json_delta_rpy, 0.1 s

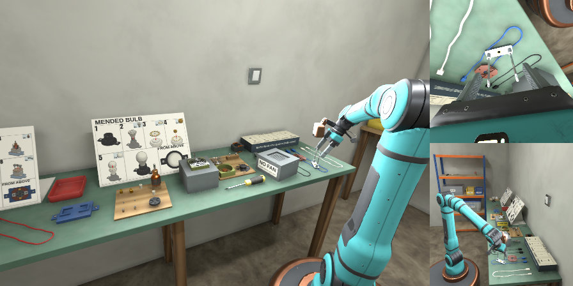R 353 -427 89, 36 24 -90, -56 83 0, 88. Camera 63 644 521, 66 -65 -39, -69 -72 2

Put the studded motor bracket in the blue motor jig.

{"arm": {"position": {"x": 0.7, "y": 0.6, "z": -1.5}}}
